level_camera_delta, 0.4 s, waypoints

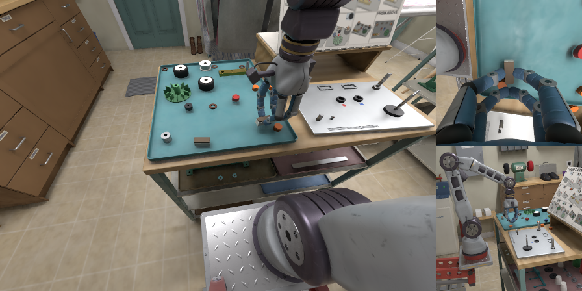R 142 272 290, 0 100 -1, -29 1 96, 10, tips 18 -13 146, 18 14 146, -18 5 143, -18 -6 143. Base. Camera 317, 0 81 58, 100 0 0

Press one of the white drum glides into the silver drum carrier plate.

R631490570500509500490t500513494i500482492m500490495r500511495 B500500500
